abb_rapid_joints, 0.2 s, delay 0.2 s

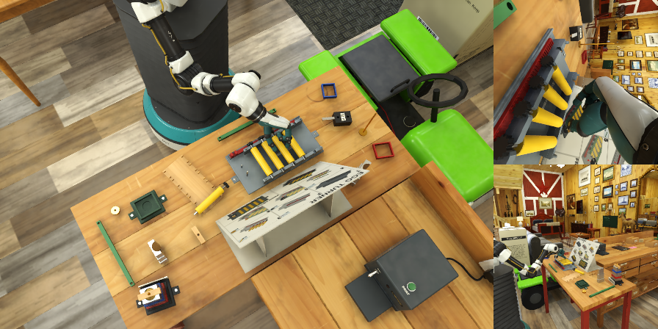R joints 39 12 99 17 -76 -62, 654 -311 81, 54 -46 -71, 65 76 0, 16, tips 15 25 124, 15 69 125, 7 43 73, -10 40 65, -21 39 58. Torso joints 272. Base. Camera 817 -847 1315, -17 32 -93, 84 54 3
MoveAbsJ [38.6,11.8,98.9,16.6,-76.1,-62.2], vmax, fine, tool0;
g_MoveTo 15.6;
Set_thumb [14.5,25.3,124.3];
Set_index [15.2,68.6,125.4];
Set_middle [6.5,43.1,72.7];
Set_ring [-9.8,40.1,65.0];
Set_little [-21.5,39.2,58.3];
Set_torso [271.9];
Set_base [0.0,0.0,0.0];

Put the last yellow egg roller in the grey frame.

MoveAbsJ [35.9,18.8,98.2,0.6,-75.7,-40.5], vmax, fine, tool0;
Set_thumb [14.8,25.9,124.3];
Set_index [15.2,68.1,125.4];
Set_middle [6.5,43.3,73.6];
Set_ring [-9.8,40.0,66.2];
Set_little [-21.3,39.1,59.1];
